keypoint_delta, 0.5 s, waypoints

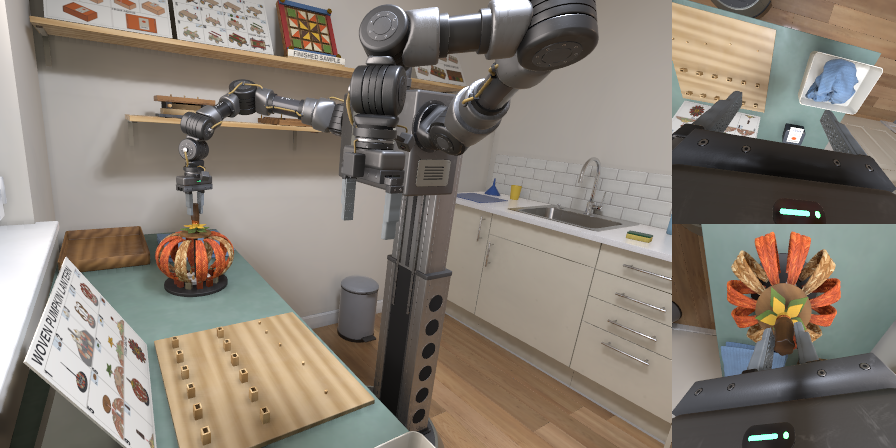R -462 325 1281, 0 100 0, -57 0 -82, 28. L 62 155 618, 0 100 0, 50 0 -87, 110. Base. Camera 598, 2 25 97, 100 -7 0

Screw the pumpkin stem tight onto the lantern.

R499500501487501473514501525 L500500500 B500500500
